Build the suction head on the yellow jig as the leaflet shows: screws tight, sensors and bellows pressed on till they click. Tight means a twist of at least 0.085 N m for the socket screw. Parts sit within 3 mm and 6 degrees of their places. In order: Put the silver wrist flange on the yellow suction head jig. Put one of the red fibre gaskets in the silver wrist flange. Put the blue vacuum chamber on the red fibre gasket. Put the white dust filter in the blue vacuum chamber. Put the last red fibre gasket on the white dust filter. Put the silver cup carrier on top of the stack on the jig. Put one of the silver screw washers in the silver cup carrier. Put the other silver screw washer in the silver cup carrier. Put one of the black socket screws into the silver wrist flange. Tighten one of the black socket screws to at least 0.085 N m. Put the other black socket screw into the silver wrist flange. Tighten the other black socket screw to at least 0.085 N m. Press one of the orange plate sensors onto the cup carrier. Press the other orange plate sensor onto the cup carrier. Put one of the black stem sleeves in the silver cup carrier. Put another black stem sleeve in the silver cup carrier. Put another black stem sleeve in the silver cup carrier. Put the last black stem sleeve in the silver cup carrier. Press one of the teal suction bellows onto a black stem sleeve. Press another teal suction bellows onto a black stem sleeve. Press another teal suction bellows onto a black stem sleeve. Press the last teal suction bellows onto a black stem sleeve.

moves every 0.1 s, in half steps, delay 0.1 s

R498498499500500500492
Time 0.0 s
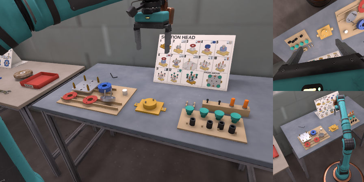C531 R511548401500600500419500558110

R492492502
R483484508497502501500
R461494521493504503500
R440516536488506504500
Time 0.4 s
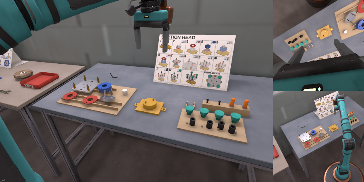C531 R509547402500600499419500559102

R417548550485510505500
R402572560482512506500
R392590565481512507500
R389600566479512508500
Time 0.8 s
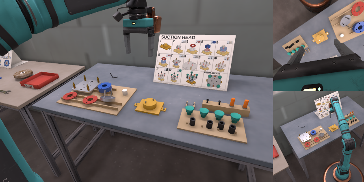C531 R496555410497599490422504563102

R391604567479512508500
R392604565480512506500
R392606565481512507500
R393606563482512506500
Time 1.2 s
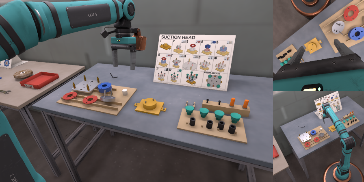C531 R478573422492597478427509567102

R397608561482512506500
R402608560481512505500
R417598550485510505500
R439584538488508504500
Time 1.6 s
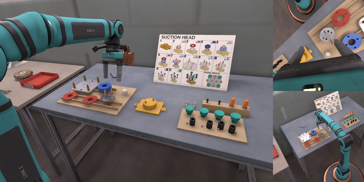C531 R460592433487594468431515571102

R464566520
R483548508
R494532501
R498518499
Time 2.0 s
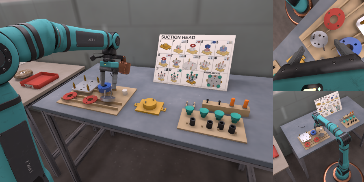C531 R454604437485592464433517572102

R501510498
hold
R501502498
hold
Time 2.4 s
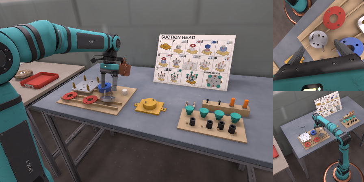C531 R454606437485592464433517572102

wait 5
R499496497
R499496494
hold
R499496497
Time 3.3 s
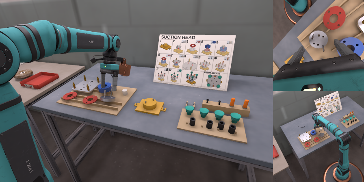C531 R454606437485592464433517572102

hold
hold
R499500497
R496516491
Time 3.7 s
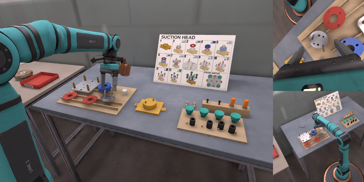C531 R454605437485592464433517572102

R493534484
R491550476
R491556476
R493550477
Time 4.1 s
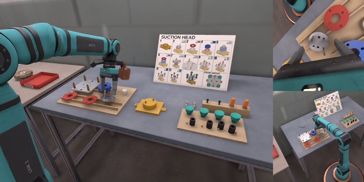C531 R453612434485592464433517572102

R494536482
R497518489
hold
R499500497
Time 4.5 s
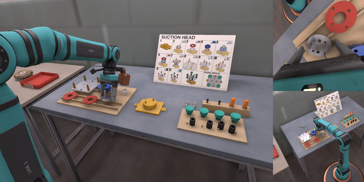C531 R452618432485592464433517572102

hold
hold
R498498499500500500460
R498498499500500500460
R500498500500500500460
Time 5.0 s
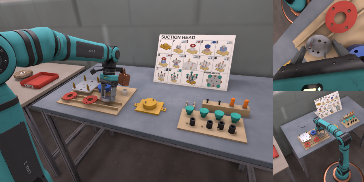C531 R452618432485592464433517572080

R501498498500500500490
R501486498500500500490
R499466497500500500490
R505446496
R513438494503500499500
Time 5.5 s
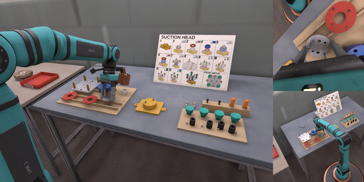C531 R452616432485592464433517572079

R538440488507500497500
R571446480513500494500
R607456467520500491500
R633466460526500488500
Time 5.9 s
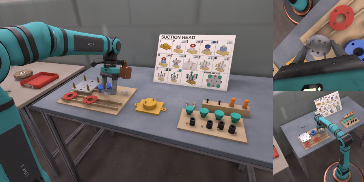C531 R456608431486593466433516572079

R649478456530500486500
R658488454530500486500
R655496454530500486500
R647502456529500487500
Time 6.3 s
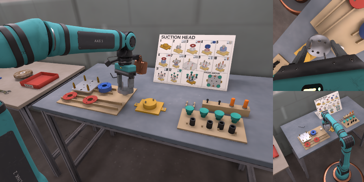C531 R481603424492598483434508575079

R622510462525500487500
R591522471518500490500
R554530484511500493500
R526532492
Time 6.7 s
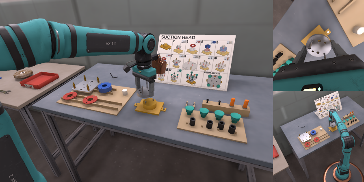C531 R503604417498600498434501575079

R508528498
R501520498
R498510499
R498502499
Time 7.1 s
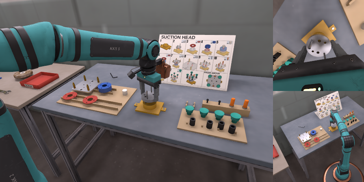C531 R507610416500600500434500575079

hold
hold
R498498499
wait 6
R497496501
hold
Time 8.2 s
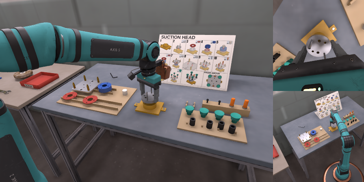C531 R507611416500600500434500575079

hold
hold
R498500499
R496506500
R496510500
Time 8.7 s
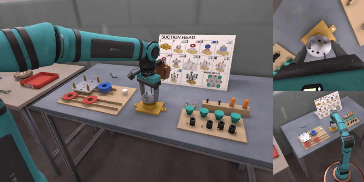C531 R507611416500600500434500575079

R496512500
R498512499
R498512499
R498512499
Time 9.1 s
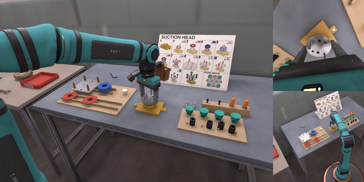C531 R506613416500600500434500575079

R498512499
R498506499
hold
hold
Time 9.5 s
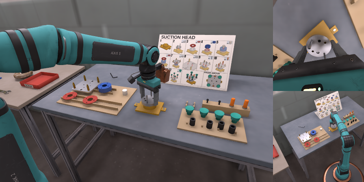C531 R506615416500600500434500575079

R497500501501500498517
hold
R498500499
R499498497500500500500
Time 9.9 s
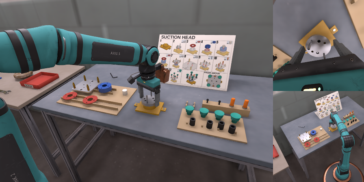C531 R506616417501600501434500575096

R498486499
R497464498
R488434500
R476410504
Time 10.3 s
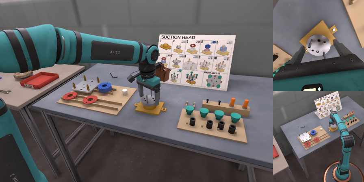C531 R506613417501600500434500575096

R454404509
R430410515
R399430522
R373452527
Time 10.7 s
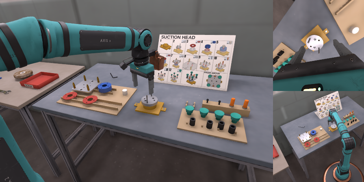C531 R498597418501600501434500575096

R353476532
R344496533
R338512534
R338524534
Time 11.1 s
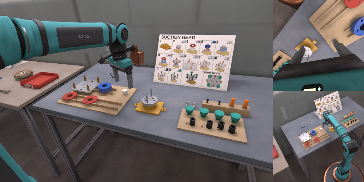C531 R474593424501600500434501575096

R340530535
R341534533
R348538533
R362542530501500503500
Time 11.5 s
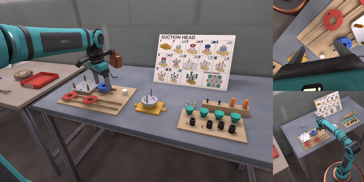C531 R450598430502600500434501575096

R389546523
R425550515
R458550507
R482544503
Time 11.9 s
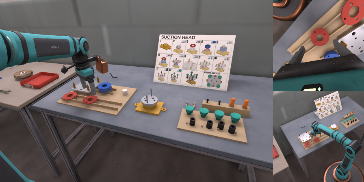C531 R429606434501600500434501575096

R494534499
R498522499
R499512497
hold
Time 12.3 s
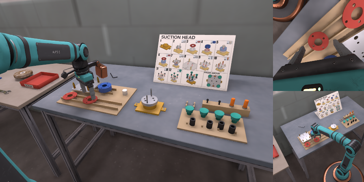C531 R427612435501600500434500575096

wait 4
R501498498
hold
hold
R501514498
R502528497
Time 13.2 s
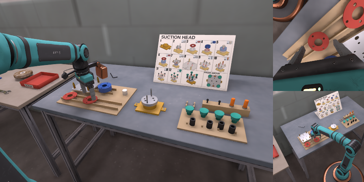C531 R428613435500600500434500575096

R502536497
R501528498
R499516497
R499506497500500500500
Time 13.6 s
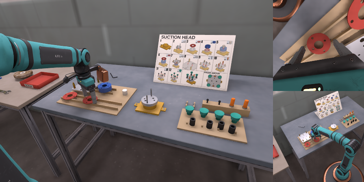C531 R428618435500600500434500575096

hold
hold
R501500498500500500460
R501500498500500500460
R501500498500500500460
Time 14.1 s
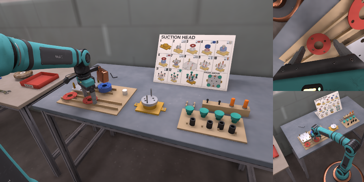C531 R428619435500600500434500575086

R498500499500500500460
R498500499500500500490
R498500499500500500490
R498488499500500500490
R501470498
R512448496
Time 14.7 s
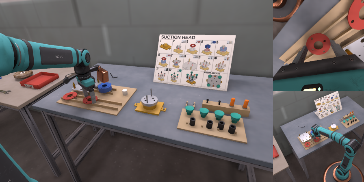C531 R428618435500600500434500575079

R534436490
R567434483
R605436475
R635442468
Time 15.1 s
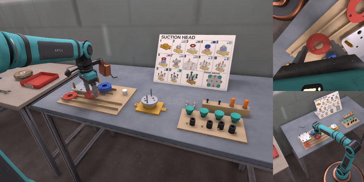C531 R435608433500600500434500575079

R654448463
R662456461
R665462461
R667466462
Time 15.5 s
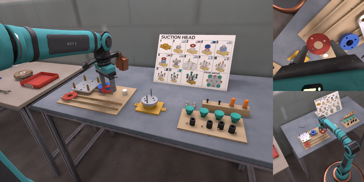C531 R460600427499600501434499575079

R668468460
R665472461
R660478462
R638490467
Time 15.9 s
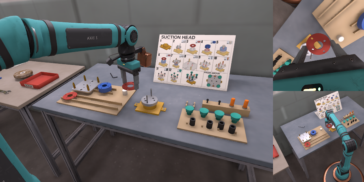C531 R488595421499600501434499575079

R607504475
R569516484499500497500
R534526490
R512526496
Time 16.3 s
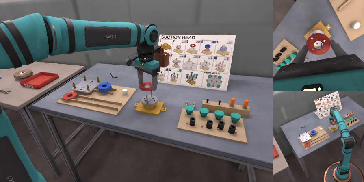C531 R506596417500600500434500575079

R501522498
R498512499
R498506499
hold
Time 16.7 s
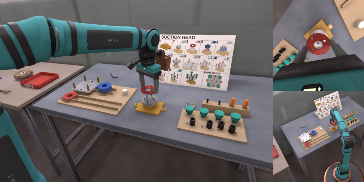C531 R507599417500600500434500576079

hold
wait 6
R496498500
hold
hold
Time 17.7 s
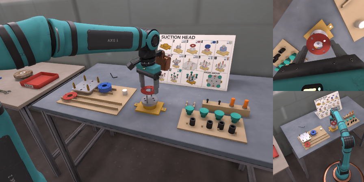C531 R507600417500600500434500576079

hold
hold
R499502497
R499506497
R499512497
